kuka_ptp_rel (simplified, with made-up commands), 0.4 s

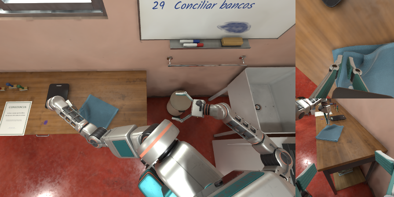R joints 76 -8 -88 87 -81 45 -63, 291 329 1073, -42 77 -48, 82 55 16, 144. L joints -46 34 102 60 83 -124 33, -208 849 854, 0 0 -100, 100 -9 0, 13. Torso joints 361. Camera 6 293 1942, 22 21 -95, 70 -72 0

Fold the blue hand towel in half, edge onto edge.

L: PTP_REL {A1 0.75, A2 -0.36, A3 -1.98, A4 1.12, A5 -2.09, A6 1.12, A7 0.65}
L: GRIP(27.7)
